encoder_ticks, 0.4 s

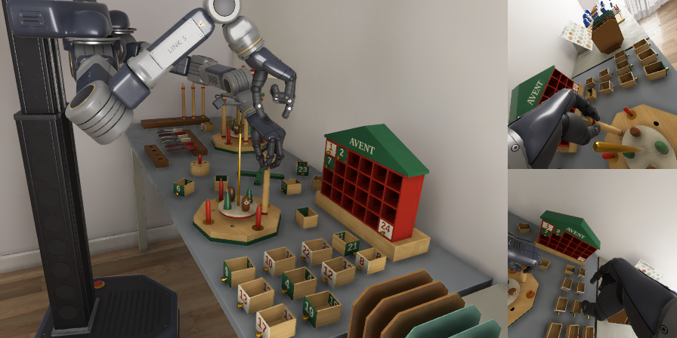R joints 75 82 -50 87 75 -92 3, 483 -451 372, 0 0 -100, 100 0 0, 22, tips 15 21 124, 15 73 126, 7 43 74, -10 40 66, -21 39 59. L joints -23 80 -79 49 60 -55 23, 509 -279 188, 4 -1 -100, -62 79 -3, 6, tips 15 -36 124, 23 -53 124, 6 -61 125, -10 -43 56, -22 -42 51. Torso joints 579. Base. Camera 293 -1262 568, 17 91 -37, 98 -17 4
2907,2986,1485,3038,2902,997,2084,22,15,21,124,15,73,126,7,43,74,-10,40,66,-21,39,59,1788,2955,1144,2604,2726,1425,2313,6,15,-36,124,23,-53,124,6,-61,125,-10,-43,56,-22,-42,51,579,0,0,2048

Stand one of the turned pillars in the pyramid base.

2906,2986,1484,3036,2901,998,2083,22,15,21,124,16,73,125,7,43,74,-10,40,65,-21,39,59,1785,2947,1143,2598,2722,1433,2311,0,14,-52,118,23,-52,124,5,-47,118,-10,-44,55,-21,-41,51,578,0,0,2048
